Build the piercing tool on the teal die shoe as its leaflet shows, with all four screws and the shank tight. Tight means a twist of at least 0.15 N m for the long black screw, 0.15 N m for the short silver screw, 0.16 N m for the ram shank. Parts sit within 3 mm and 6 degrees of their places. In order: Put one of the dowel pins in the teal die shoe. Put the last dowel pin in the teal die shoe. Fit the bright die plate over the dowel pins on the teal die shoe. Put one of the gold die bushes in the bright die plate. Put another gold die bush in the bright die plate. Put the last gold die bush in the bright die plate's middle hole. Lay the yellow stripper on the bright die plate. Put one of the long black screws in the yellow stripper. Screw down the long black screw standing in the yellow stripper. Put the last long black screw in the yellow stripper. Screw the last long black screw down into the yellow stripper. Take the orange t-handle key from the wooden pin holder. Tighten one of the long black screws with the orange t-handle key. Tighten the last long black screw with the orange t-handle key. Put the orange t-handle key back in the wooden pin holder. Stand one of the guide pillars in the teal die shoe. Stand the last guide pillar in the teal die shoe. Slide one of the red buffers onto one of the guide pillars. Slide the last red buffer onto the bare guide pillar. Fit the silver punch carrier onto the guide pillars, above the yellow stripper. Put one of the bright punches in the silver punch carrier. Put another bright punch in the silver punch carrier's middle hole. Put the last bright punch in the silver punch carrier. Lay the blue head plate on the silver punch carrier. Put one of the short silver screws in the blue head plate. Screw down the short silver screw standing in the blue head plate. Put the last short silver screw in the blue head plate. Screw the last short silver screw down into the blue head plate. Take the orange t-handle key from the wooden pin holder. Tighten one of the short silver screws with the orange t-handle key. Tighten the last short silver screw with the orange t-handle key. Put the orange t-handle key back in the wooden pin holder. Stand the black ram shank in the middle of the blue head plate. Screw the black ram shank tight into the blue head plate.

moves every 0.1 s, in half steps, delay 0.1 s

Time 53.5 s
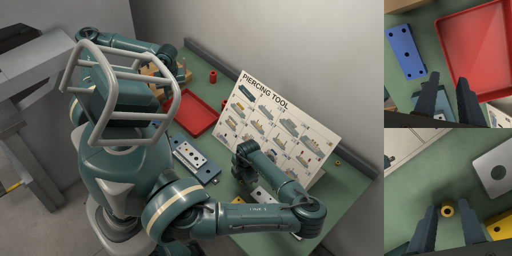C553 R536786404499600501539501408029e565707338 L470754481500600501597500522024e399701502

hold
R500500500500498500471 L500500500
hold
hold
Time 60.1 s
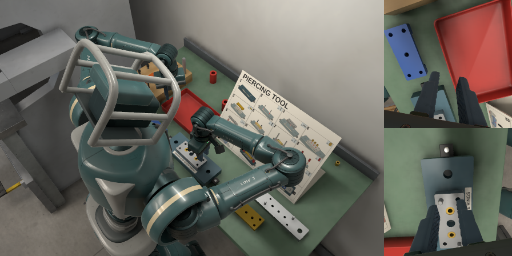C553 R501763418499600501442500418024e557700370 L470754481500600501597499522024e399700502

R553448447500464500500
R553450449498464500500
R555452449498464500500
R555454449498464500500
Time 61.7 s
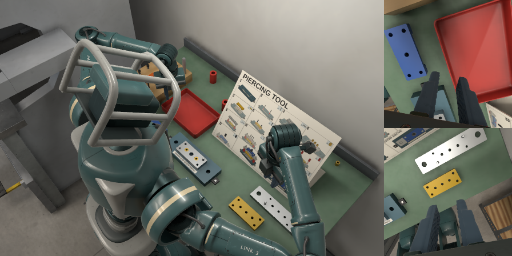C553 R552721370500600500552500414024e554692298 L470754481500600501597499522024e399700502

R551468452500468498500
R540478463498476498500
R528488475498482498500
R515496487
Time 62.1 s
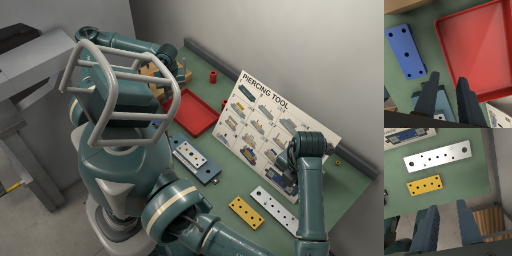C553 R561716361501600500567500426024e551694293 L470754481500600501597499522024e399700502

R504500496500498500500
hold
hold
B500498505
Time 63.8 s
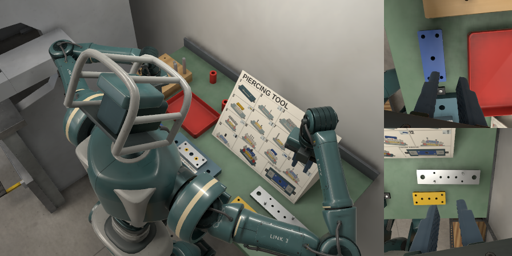C553 R570716380501600501582500443024e574694311 L455754478500600501591499543024e380700483

R513486509498516502500 L494468520500504500503
R525492514496524504500e505488516 L490462545500508500500
R535500517496530504511e504486518 L484464569500512500500
R539506518495534506500 L480472585500512500500
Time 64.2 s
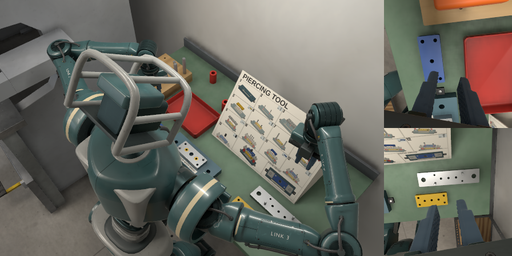C553 R574714382498600498573500432025e575691315 L453747485500600501592499538027e378699482

R541510518495536506500e504492518 L478482590500514500500
R543514516495536506500e503490514 L477490594500514502500
R543514514495534506500e503492514 L477496596502514500500
R543516512497534506500 L477504594502514500500
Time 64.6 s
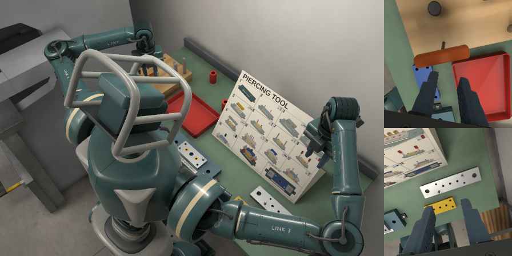C553 R583717386493600495552500415035e576690319 L448743505500600500596500529027e378699482

R543518512497536506500 L477510594502514502500
R543520512497536508500 L479516594500514502500
R543520514497536508500 L479524592500514500500
R543522514499534506500 L480534591502514500500
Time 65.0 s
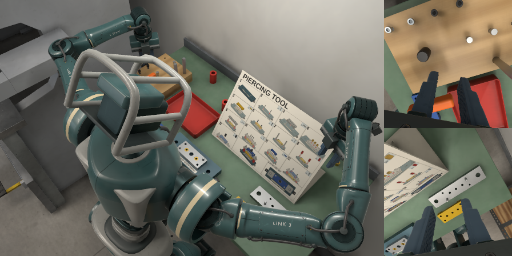C553 R593721389486599496527500404035e577690323 L443746526500600499598500518027e383699484

R543522514499534506500 L480542585502514500500
R541524514499536506500 L483556571502512500500
R541524516499536506500 L489564555502510500500
R541526516501534508500 L495556534502508500500e519510508
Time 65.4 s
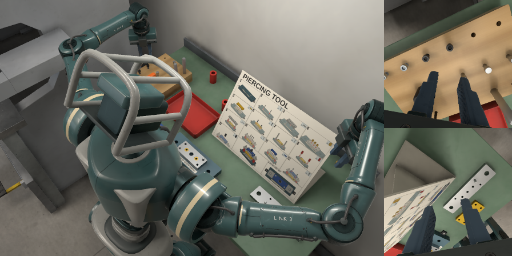C553 R602726392480598500499500400035e578692328 L439756543500600499600500508027e390703487

R541528518501534506500 L499542514
R538530520501536506500 L500522504502502500500
R536530523501536506500
R534530525503536506500 L500502500
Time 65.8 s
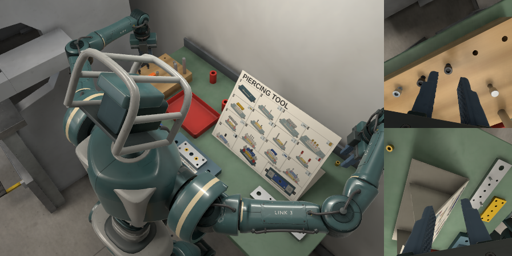C553 R611733396475596507472500404035e579693335 L438764546500600500600500505027e391703488

R534532527503536506500
R533534529503534506500
R531536533503534506500
R527538535506536505500
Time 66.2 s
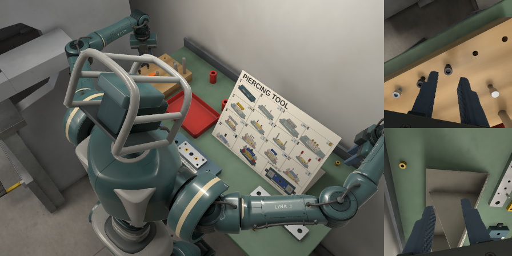C553 R618740403472595516448499415035e580697342 L438764546500600500600500505027e391704488

R525540536506536505500
R525542538506536505500
R522546540506536505500
R518548540506534503500
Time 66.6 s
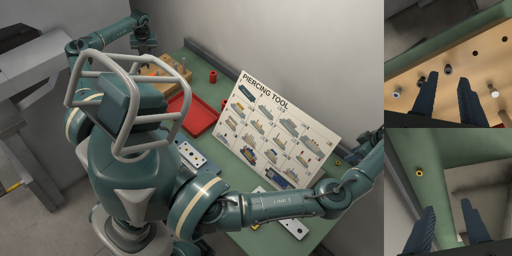C553 R624750411474593528426499433035e579701349 L438764546500600500600500505027e391704488

R516552542506534503500
R514556541506536503500
R512562541506536503500
R511568535508534503500
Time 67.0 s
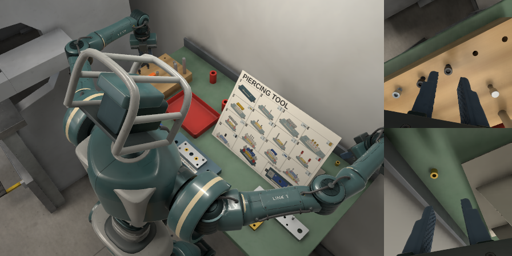C553 R627762420481591537411499455035e578708353 L438764546500600500600500505027e391704488

R507570529508532503500
R504560518506526501500
R503546510504516500500
R502524502502508500500
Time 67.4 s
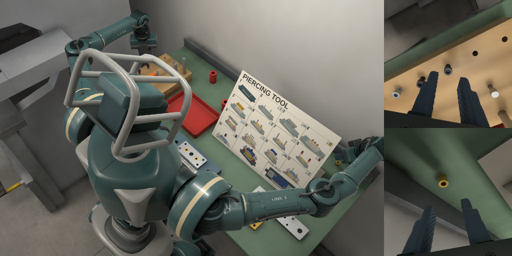C553 R628776426488588545403499475035e578715353 L438764546500600500600500505027e391704488

hold
R500500500
hold
hold
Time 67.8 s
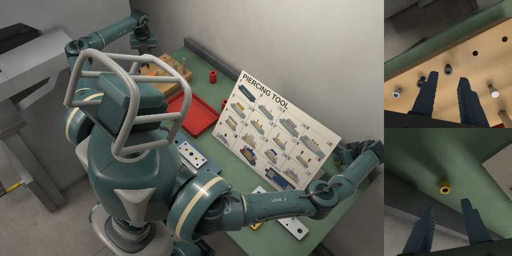C553 R628778426489588546403499478035e577715353 L438764546500600500600500505027e391704488

R500518500500500500494
R500536500
R500540502
R500534502
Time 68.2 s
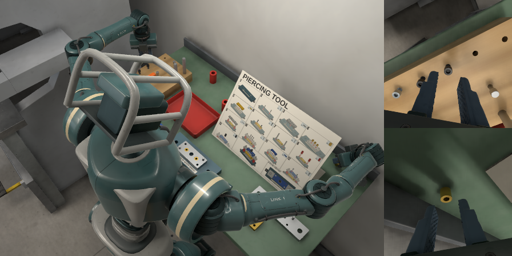C553 R628784426489588546403499478029e576718356 L438764546500600500600500505027e391704488

R500520500
hold
hold
hold
R500500500498500498471
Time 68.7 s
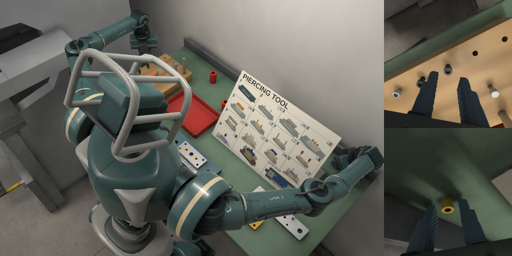C553 R628787426489588546403499478029e576720357 L438764546500600500600500505027e391704488

hold
R500500500500500500500
hold
hold
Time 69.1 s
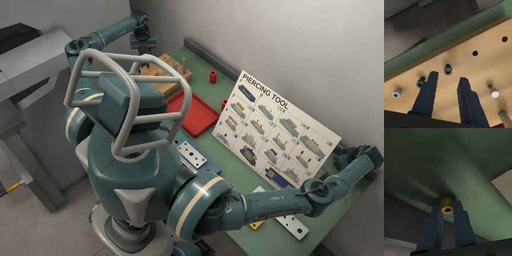C553 R628787426489588545403500478014e576720357 L438764546500600500600500505027e391704488

hold
R500490500
R500472498
R500448498
R498422500
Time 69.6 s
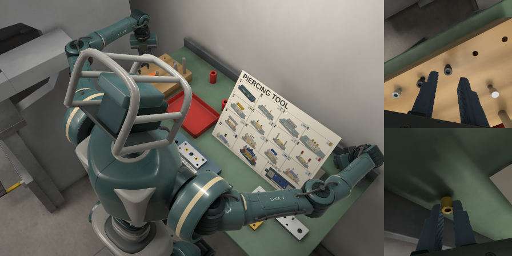C553 R628782426489588545403500478014e577716354 L438764546500600500600500505027e391704488

R496406500
R496400502500498502500
R492398503
R487398507500496500500
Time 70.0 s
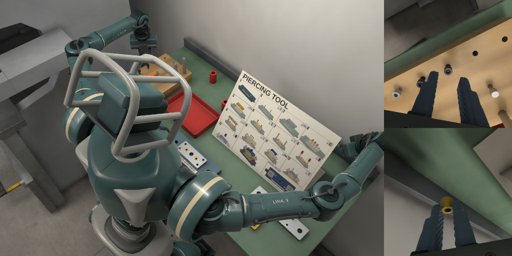C553 R628761426489588545403499477014e579707349 L438764546500600500600500505027e391704488

R481400510498494500500
R472404516498494500500
R460408522498494500500
R451414526498494500500
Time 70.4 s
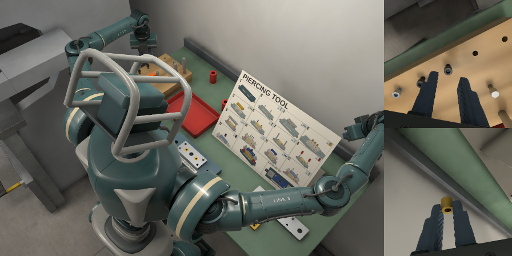C553 R623739429488589544404500473014e579697349 L438764546500600500600500505027e391704488

R441422529498492500500e495458506
R431430530498490500500
R419442529498490500500
R411454526496492500500
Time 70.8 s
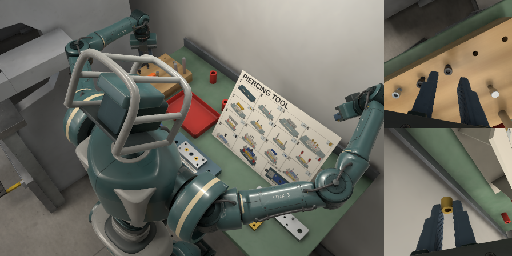C553 R608722435485590542406500467014e578690349 L438764546500600500600500505027e391704488

R406468521496492500500
R400478517498490500500
R399488511498490500500
R397496507498490502500
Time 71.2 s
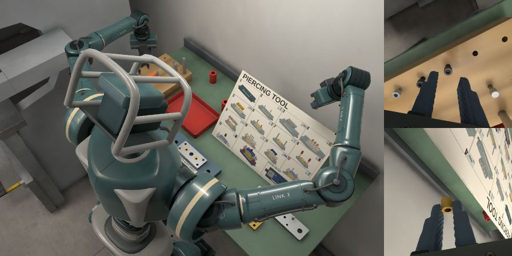C553 R587716440484591538408500461014e578687348 L438764546500600500600500505027e391704488

R395504502498490502500
R398512499498490500500e498492496
R398518493496490500500
R398522491496490500500
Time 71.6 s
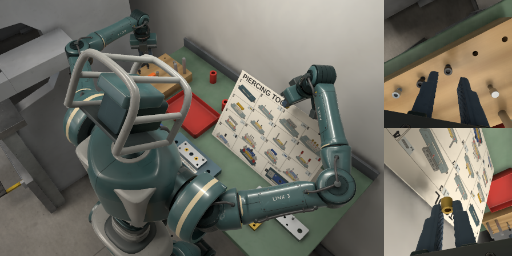C553 R564717440482592535411500454014e577686347 L438764546500600500600500505027e391704488

R401526489498490500500
R403532487498490500500
R405536487498490500500
R405540487498490498500
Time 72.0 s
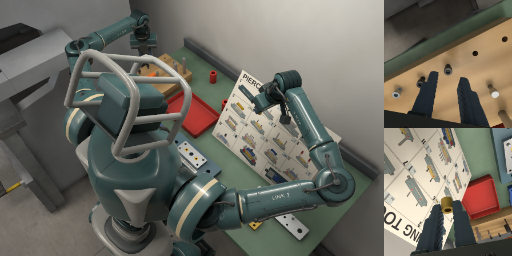C553 R541723437480593532415500448014e577686349 L438764546500600500600500505027e391704488

R407544485496490498500e495496530
R409548486496492500500e493496535
R411550488498492500500 L500500500
R413556490498490500500
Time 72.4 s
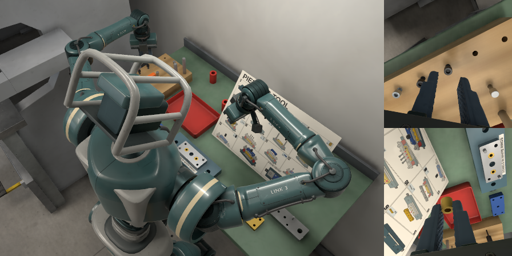C553 R521734434479594529418500442014e576686357 L438764546500600500600500505027e391704488

R416558492498490500500
R420564493498492498500
R424568495498492498500
R430574498498492500500
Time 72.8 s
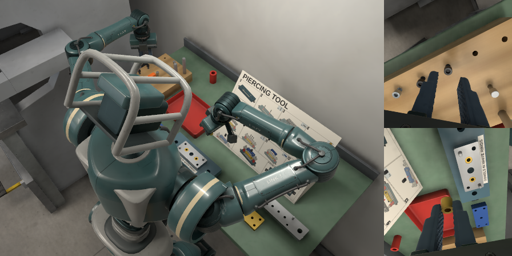C553 R502748432479594526423500437014e571689372 L438764546500600500600500505027e391704488

R440578498500494500500e472530560
R452582500500494498500
R466572499498494498500
R482556500
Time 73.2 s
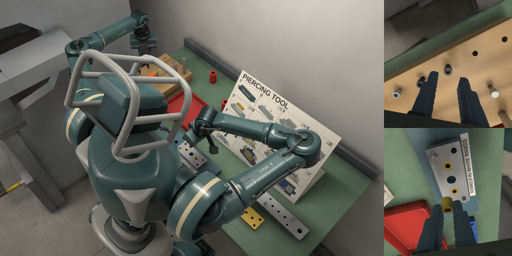C553 R489765431478595523426500432014e566697384 L438764546500600500600500505027e391704488

R494534499500498500500
R498514498
R500502500
hold
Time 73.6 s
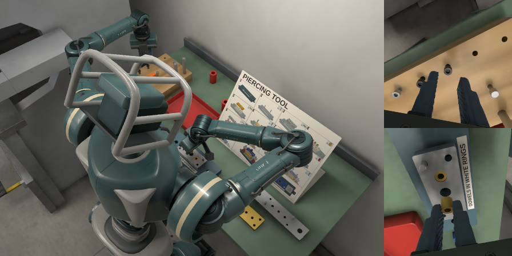C553 R487771431478595523427500432014e565701385 L438764546500600500600500505027e391704488

hold
R504514500
R504526498
R504522498
R502512498
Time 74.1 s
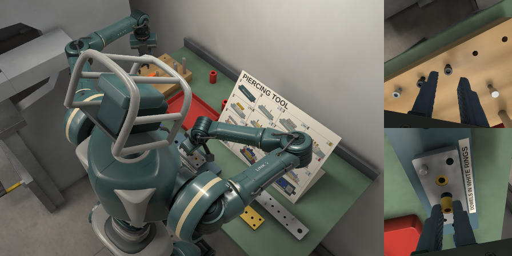C553 R488775431478595523427499432014e565703385 L438764546500600500600500505027e391704488

R498506502
hold
R498500502
R498500502
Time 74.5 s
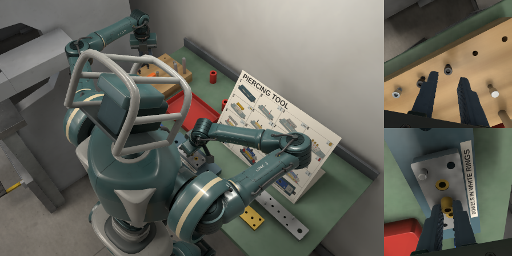C553 R488776431478595523427500432014e565704385 L438764546500600500600500505027e391704488

R498500502507500507500
R500502500515500513500
R502504498517500516500
R502504496515500513500
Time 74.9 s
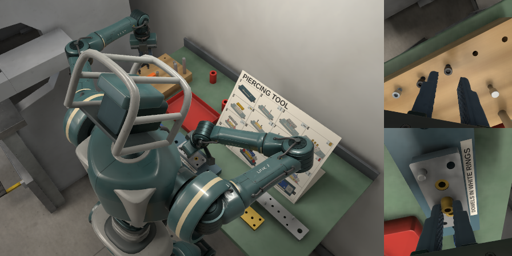C553 R488776432472591530427500432014e569707379 L438764546500600500600500505027e391704488

R500504498509500509500
R500504500e503502494
Re500492502
hold
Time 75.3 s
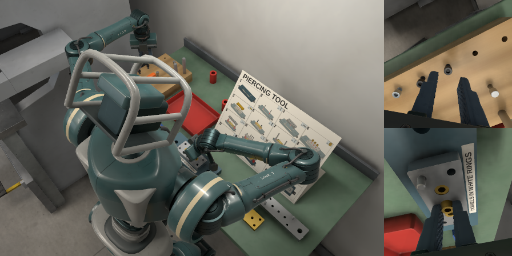C553 R488777431467588535427500432014e570708376 L438764546500600500600500505027e391704488

hold
hold
R500500500500500500510
hold
hold
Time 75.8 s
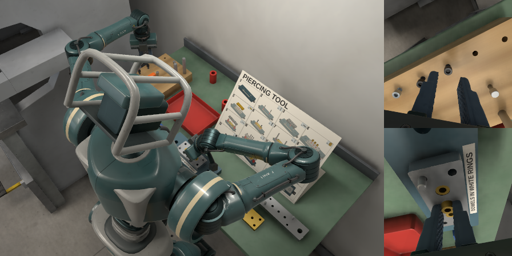C553 R488777431467588535427500432020e570708376 L438764546500600500600500505027e391704488

hold
R500490498 L500510500
R500474498 L500528500
R517464490494500495500 L500542500
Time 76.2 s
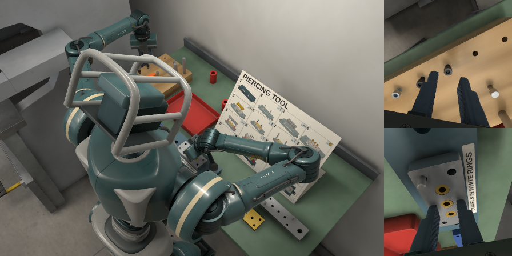C553 R488775431467588535427500432024e570707376 L438766546500600500600500505027e392705488

R545468474485500487500 L500542500
R566478456480500480540 L500530500
R578488443476500478540
R580498435472500475540e514458461
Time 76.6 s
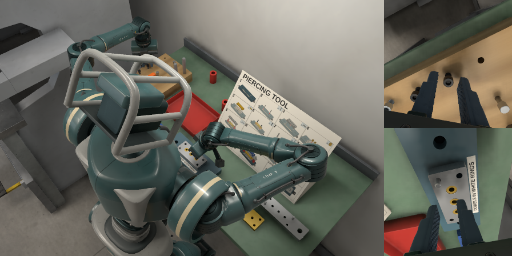C553 R499769424477594524427500432032e574697369 L438773546500600500600500505027e392707488

R579506431472500473540e509464467 L500500500
R573508426472500473500e507472470
R569510422470500475500e504478474
R566512418470500473500
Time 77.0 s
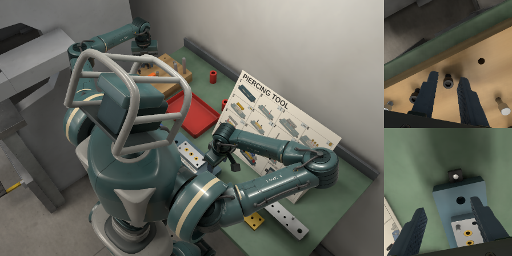C553 R516770408496600504427500432068e575690362 L438773546500600500600500505027e392707488

R560514413472500473500
R554514413472500473500
R548518412472500475500
R539520423476500478500e502502496
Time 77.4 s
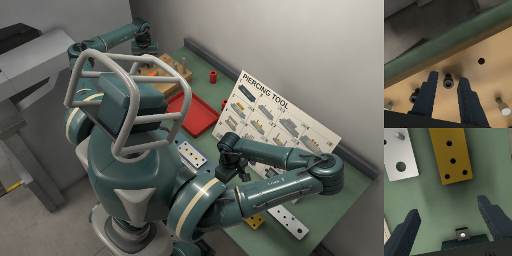C553 R529773390516597484427500432076e577689357 L438773546500600500600500505027e392707488

R527520442483500484500e498504504
R515514465491500491500 L500500500
R505506486496500496500
R500502496
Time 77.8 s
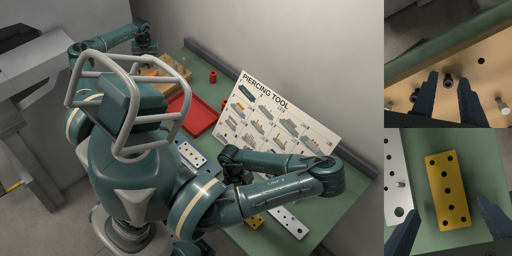C553 R535777379525593473427500432076e577690357 L438773546500600500600500505027e392707488

hold
hold
R502514496498500500494e504522496
R507526493e507540489
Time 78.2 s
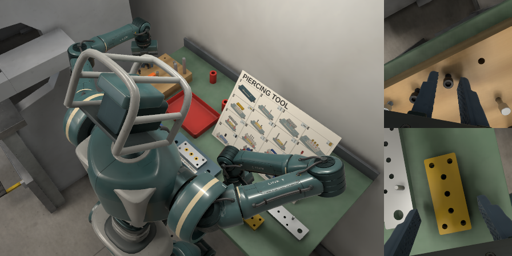C553 R535778378526593473427500432076e577692357 L438773546500600500600500505027e392707488

R509532493e507538487
R507534495e503538492
R502532496e503536494
R500526500e502532496
